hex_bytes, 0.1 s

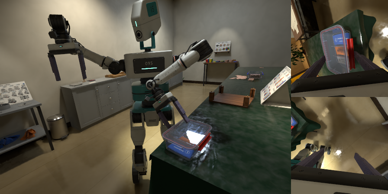R -395 87 705, 0 100 0, -100 0 0, 128. L 144 367 639, 46 77 -45, -55 64 54, 120. Base. Camera 464, -2 30 95, 100 8 0

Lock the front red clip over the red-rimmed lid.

8008008008008008000008047F47DC8008008000F5800800800
